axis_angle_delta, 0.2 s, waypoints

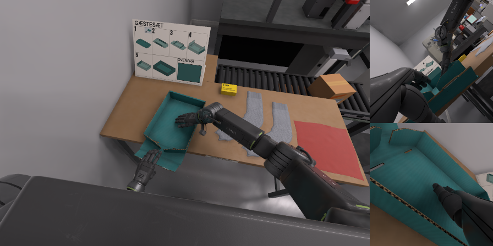R 493 33 799, -2 -8 -100, 34 94 -8, 25, tips 46 87 62, 22 120 81, 3 129 86, -15 122 81, -33 101 75. L 287 155 834, 66 -16 -73, -71 17 -68, 81, tips 13 10 103, 17 -89 104, 3 -90 105, -11 -90 103, -23 -87 86. Base. Head 8 59. Camera 116 10 1474, 51 7 -86, 14 -99 0

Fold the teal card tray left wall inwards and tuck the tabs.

right position: -0.2 -0.3 -0.7; rotation: -0.86 0.51 -0.02 2.6; gripper: 1.0; thumb: 0.1 0.0 0.0; index: 0.0 0.0 0.0; middle: 0.1 -1.8 1.6; ring: 0.0 0.0 0.0; little: 0.0 0.0 0.0
left position: 1.0 -0.2 -2.7; rotation: 0.25 0.97 -0.07 0.4; thumb: 0.0 0.0 0.0; index: 0.0 0.0 0.0; middle: 0.0 0.0 0.0; ring: 0.0 0.0 0.0; little: 0.0 -0.1 -0.1
base: 0.0 0.0 0.0
